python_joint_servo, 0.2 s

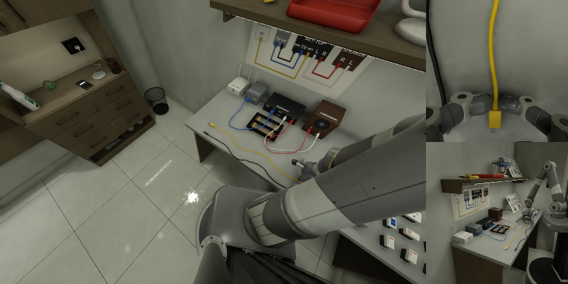R joints 59 16 13 144 -15 22 -14, 286 -233 4, 3 -2 -100, 87 -49 3, 6, tips 0 -18 158, 30 124 157, 0 11 160, -30 125 157. Torso joints 667. Base. Camera 6 169 741, 51 9 -86, 18 -98 0
arm.servo_j([1.022, 0.280, 0.222, 2.512, -0.256, 0.380, -0.240])
arm.gripper.move(0.006)
arm.move_thumb(0.000, -0.018, 0.158)
arm.move_index(0.030, 0.124, 0.157)
arm.move_middle(0.000, 0.011, 0.160)
arm.move_ring(-0.030, 0.125, 0.157)
torso.move(0.667)
base.move(0.000, 0.000, 0.000)

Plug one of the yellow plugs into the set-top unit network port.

arm.servo_j([1.022, 0.283, 0.222, 2.512, -0.256, 0.374, -0.238])
arm.gripper.move(0.000)
arm.move_thumb(0.000, -0.015, 0.158)
arm.move_middle(0.000, 0.006, 0.160)
base.move(0.000, 0.000, -0.001)
